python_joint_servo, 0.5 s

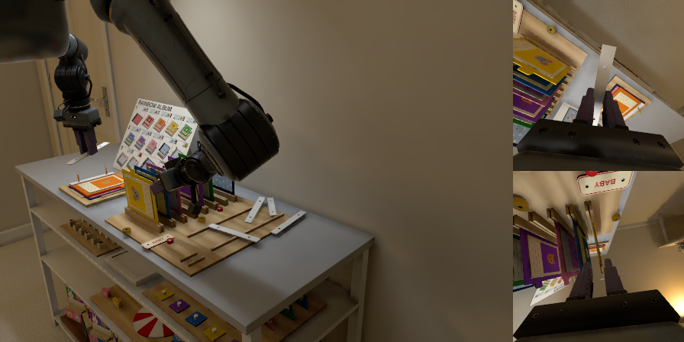R joints -8 42 -30 104 -35 1 17, 352 -100 150, 32 81 -50, -93 37 0, 24. L joints 73 40 -99 111 -73 -25 159, 407 173 212, 10 0 -99, 0 100 0, 19. Torso joints 634. Base. Camera -504 -688 555, 88 33 -34, 34 -94 -1
right.servo_j([-0.147, 0.739, -0.531, 1.823, -0.610, 0.012, 0.299])
right.gripper.move(0.024)
left.servo_j([1.275, 0.690, -1.731, 1.929, -1.282, -0.432, 2.775])
left.gripper.move(0.019)
torso.move(0.634)
base.move(0.000, 0.000, 0.000)

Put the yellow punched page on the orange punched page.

right.servo_j([-0.089, 0.659, -0.580, 1.750, -0.607, -0.021, 0.265])
left.servo_j([1.276, 0.690, -1.730, 1.931, -1.285, -0.431, 2.778])
left.gripper.move(0.016)
